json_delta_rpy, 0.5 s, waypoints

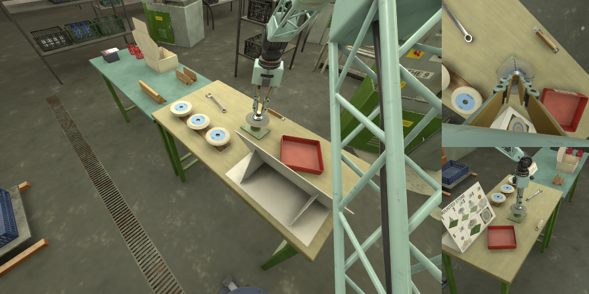R 685 647 140, 0 0 -100, 55 -83 0, 18. Camera 33 265 725, 45 45 -77, 71 -70 0

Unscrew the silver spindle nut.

{"arm": {"position": {"x": 0.0, "y": 0.0, "z": -0.7}, "grip": 0.16}}
